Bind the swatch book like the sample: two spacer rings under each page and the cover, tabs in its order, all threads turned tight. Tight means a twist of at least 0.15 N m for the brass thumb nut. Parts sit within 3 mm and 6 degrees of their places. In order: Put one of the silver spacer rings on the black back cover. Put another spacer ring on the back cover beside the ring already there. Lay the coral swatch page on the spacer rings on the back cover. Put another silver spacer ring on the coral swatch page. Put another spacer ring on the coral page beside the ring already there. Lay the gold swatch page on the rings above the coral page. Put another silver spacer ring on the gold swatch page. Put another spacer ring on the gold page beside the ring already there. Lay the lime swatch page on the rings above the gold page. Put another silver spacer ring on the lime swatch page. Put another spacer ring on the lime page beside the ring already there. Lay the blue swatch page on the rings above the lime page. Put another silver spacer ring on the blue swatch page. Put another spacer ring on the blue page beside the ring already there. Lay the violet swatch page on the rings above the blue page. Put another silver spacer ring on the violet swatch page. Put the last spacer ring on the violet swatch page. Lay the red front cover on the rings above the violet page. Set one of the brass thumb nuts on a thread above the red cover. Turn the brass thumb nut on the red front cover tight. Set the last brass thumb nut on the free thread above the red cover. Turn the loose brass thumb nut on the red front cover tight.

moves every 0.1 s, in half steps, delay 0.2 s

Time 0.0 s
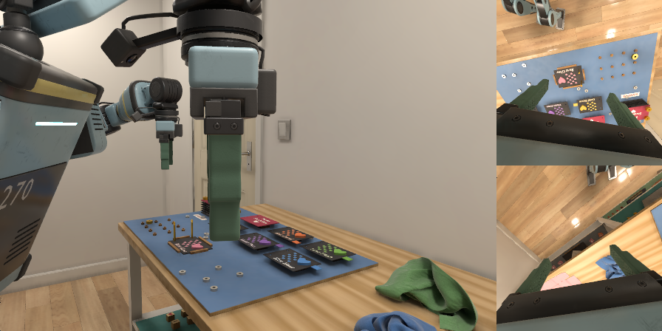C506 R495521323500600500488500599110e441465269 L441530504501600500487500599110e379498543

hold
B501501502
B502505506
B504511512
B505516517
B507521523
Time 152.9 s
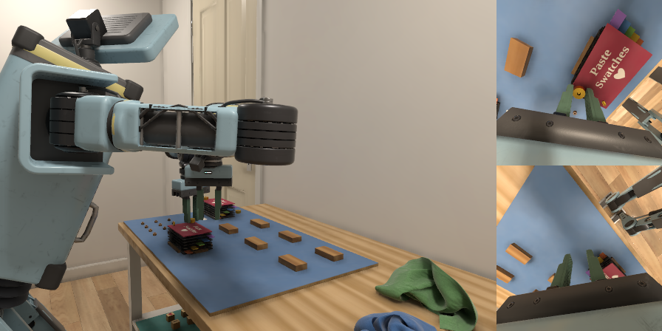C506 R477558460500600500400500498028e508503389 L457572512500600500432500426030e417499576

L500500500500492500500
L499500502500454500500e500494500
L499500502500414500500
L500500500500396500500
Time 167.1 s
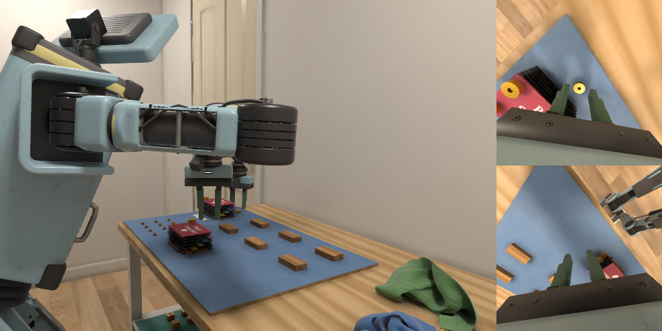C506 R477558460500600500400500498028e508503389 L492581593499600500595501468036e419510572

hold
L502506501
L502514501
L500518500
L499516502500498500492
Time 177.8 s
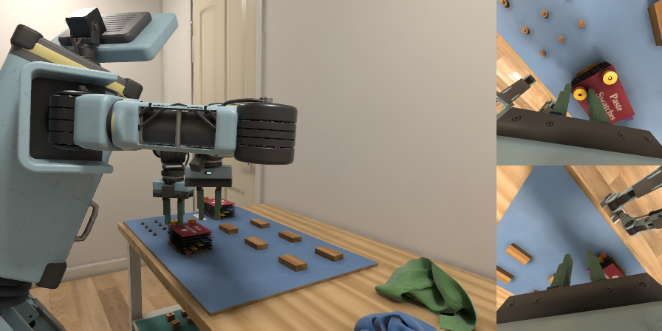C506 R477558460500600500400500498028e508503389 L445572505500600500600500497031e418497575

L502500501500390500500e498508504
L500502500500390500500
L500500500500390500500
L500500500500390500500e496510503
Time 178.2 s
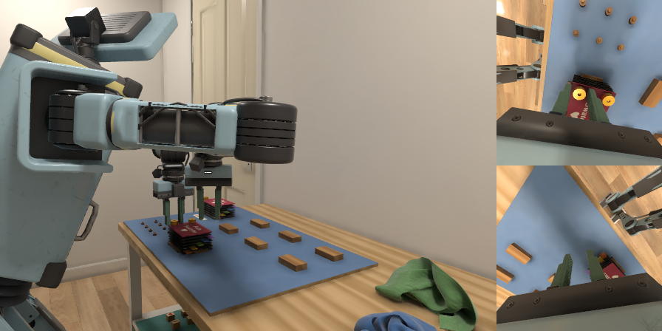C506 R477558460500600500400500498028e508503389 L445572505500600500570500572031e417499575

L500500500500390500500
L500500500500388500500
L500502500500390500500e496512503
L500500500500390500500
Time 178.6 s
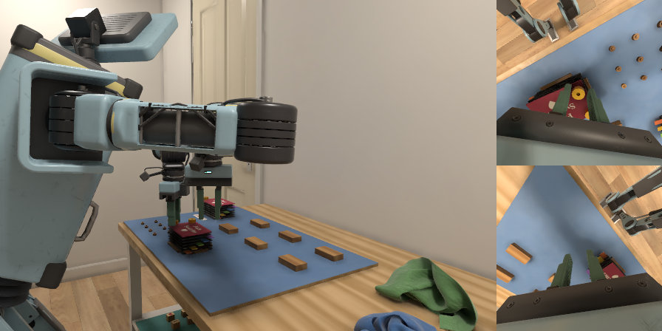C506 R477558460500600500400500498028e508503389 L445572505500600500494500600031e416503576

L500500500500390500500
L500500500500390500500e496514503
L500500500500394500500
L498500499500428500500
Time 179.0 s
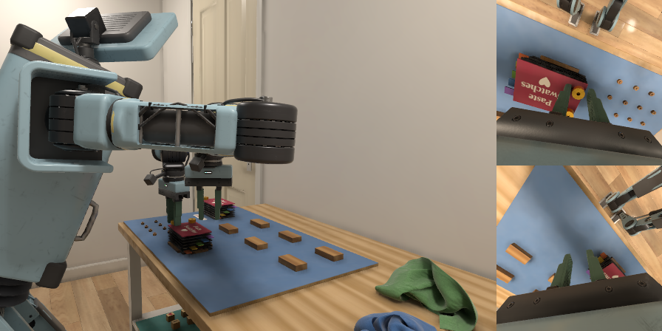C506 R477558460500600500400500498028e508503389 L445572505500600500429500570031e416505576

L498500499500472500500
L500500500
hold
L500500500500500500469
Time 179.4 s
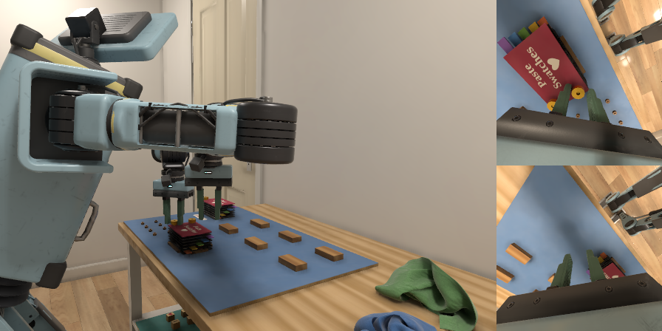C506 R477558460500600500400500498028e508503389 L445572505500600500403500524031e415507576

hold
hold
hold
L497500501500504500500
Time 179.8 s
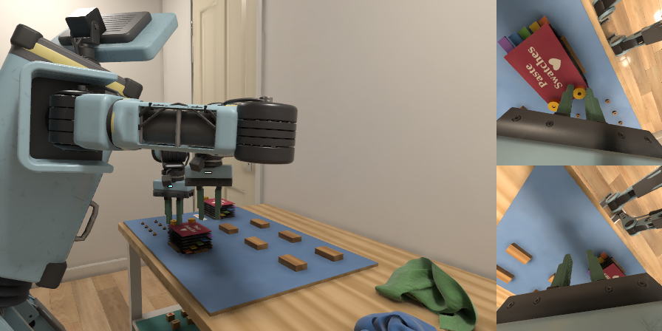C506 R477558460500600500400500498028e508503389 L445572505500600500403500524021e415507576

L499500502500536500500e503490499
L499500502500578500500
L498500499500602500500
L498500499500610500500e504482497
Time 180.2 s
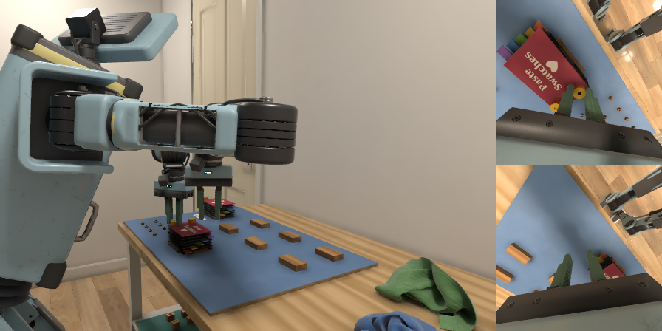C506 R477558460500600500400500498028e508503389 L445572505500600500414500551021e416506576

L498500499500612500500
L497500501500612500500
L497500501502612501500e505484498
L497500501502612501500
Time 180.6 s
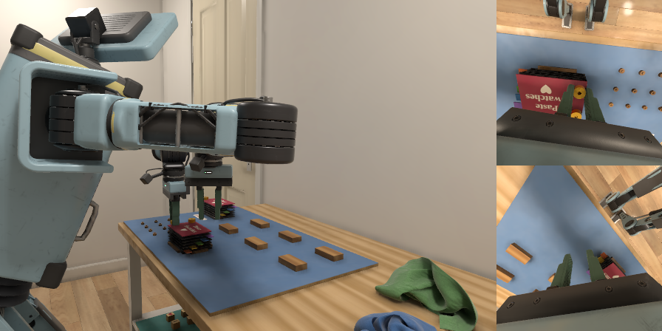C506 R477558460500600500400500498028e508503389 L446572505501600499479501598021e416503576

L497500501502610501500
L497500501502612501500e504482496
L497500501502612501500
L497500501502612501500
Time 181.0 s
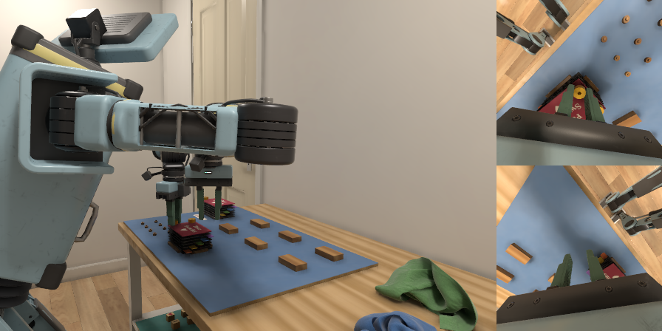C506 R477558460500600500400500498028e508503389 L445572505501600500558500581021e417499575

L497500501502612501500
L498500504500612500500e502486496
L498500504500612500500
L499500502502612501500
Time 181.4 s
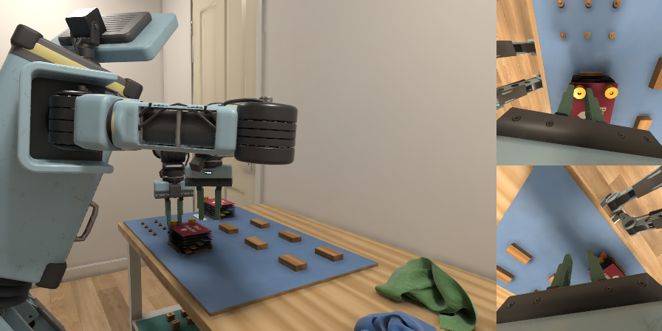C506 R477558460500600500400500498028e508503389 L445572505501600500599499511020e418497575

L499500502502612501500e504484496
L499500502502612501500
L499500502500610500500
L499500502500610500500
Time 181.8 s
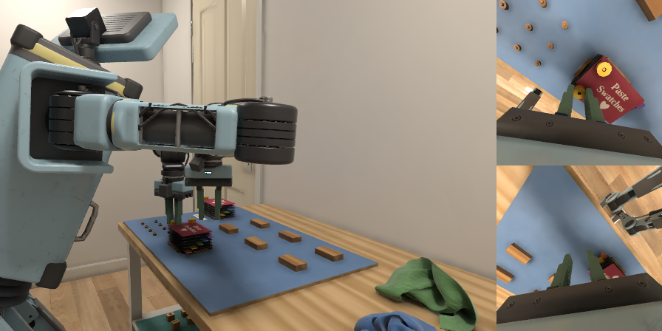C506 R477558460500600500400500498028e508503389 L445572505501600500575500434020e418494574

L499500502500610500500e502486496
L499500502502610501500
L501500503502612501500
L501500503500610500500
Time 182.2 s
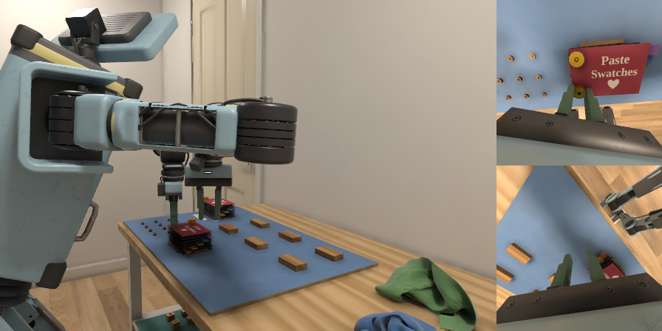C506 R477558460500600500400500498028e508503389 L445572505500600500501500400020e419492573

L501500503500608500500e501488498
L499500502500604500500
L499500502500570500500
L499500502500528500500
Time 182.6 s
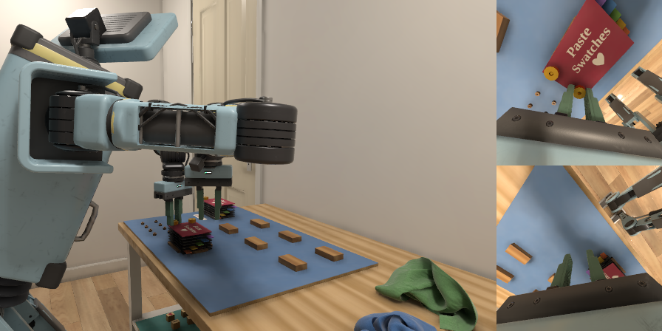C506 R477558460500600500400500498028e508503389 L445573505500600500428500431020e419490573

hold
hold
L500498500502498501510
hold
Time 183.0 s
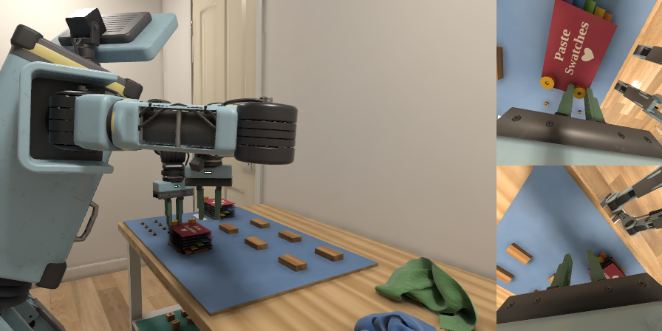C506 R477558460500600500400500498028e508503389 L445573505500600499420500440020e419490573

hold
L500500500
L500500500500482500500
L500500500500440500500
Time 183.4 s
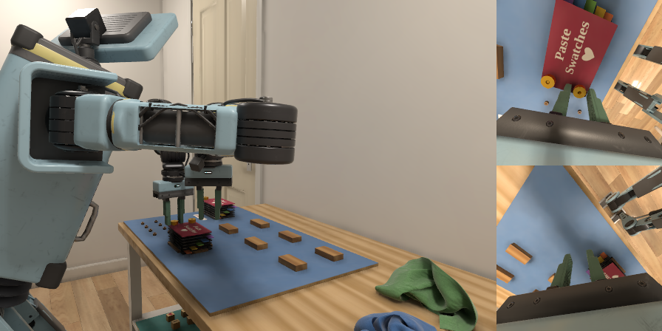C506 R477558460500600500400500498028e508503389 L445572505500600500420500440030e419490573

L500500500500406500500e499504502
L500500500500392500500
L500500500500390500500
L500502500500390500500e499508502
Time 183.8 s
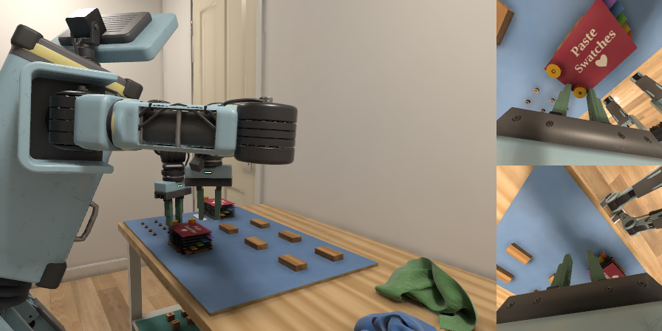C506 R477558460500600500400500498028e508503389 L445572505500600500469500405030e419491573

L498502499500388500500
L501500498500392500500
L500500500500390500500e499508502
L500500500500390500500
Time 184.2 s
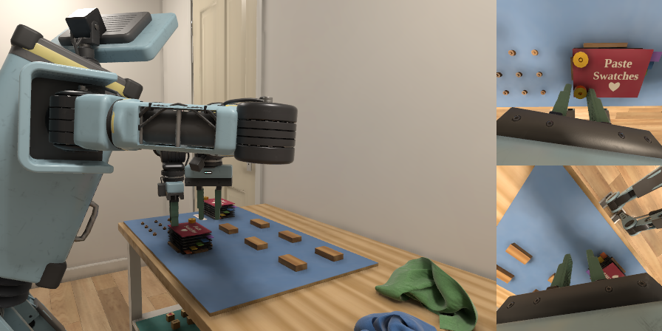C506 R477558460500600500400500498028e508503389 L445572505500600500549500413030e418494574

L500500500500390500500
L500500500500390500500e499508502
L500500500500388500500
L500500500500390500500
